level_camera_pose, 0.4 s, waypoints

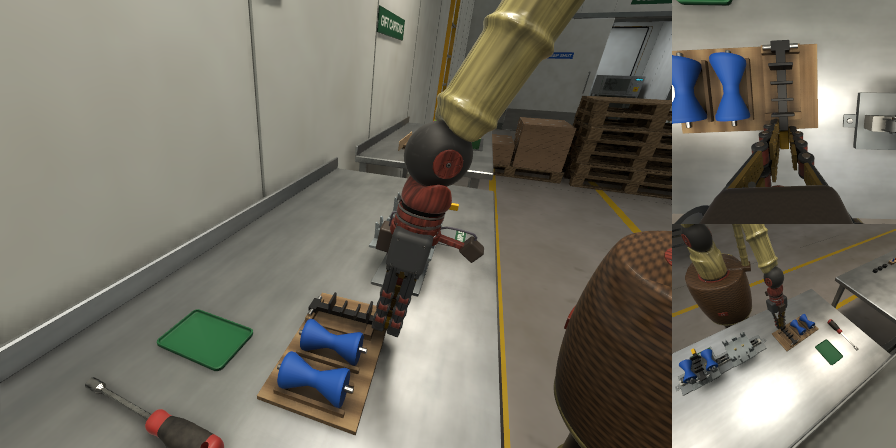R 98 372 417, -12 99 4, 33 0 94, 13. Base. Camera 411, 1 44 90, 100 -3 0
R524593354488599504533500594013 B500500500

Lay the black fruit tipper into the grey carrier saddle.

R526588357489599504533500594008
